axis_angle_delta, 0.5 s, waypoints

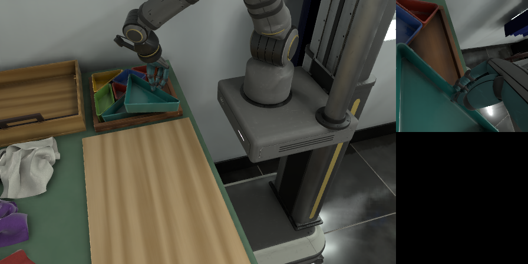R 364 -115 878, 27 17 -95, -81 -49 -32, 0, tips 13 34 104, 20 44 105, 5 45 105. Base. Camera 473 723 1486, -20 -70 -69, -96 28 0

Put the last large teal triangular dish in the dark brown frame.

position: -5.7 -8.9 -1.0; rotation: 0.00 0.00 -1.00 30.2; thumb: 0.5 3.4 -2.1; index: -0.4 -1.6 -0.8; middle: -0.1 -1.6 -1.0
base: 0.0 0.0 0.0
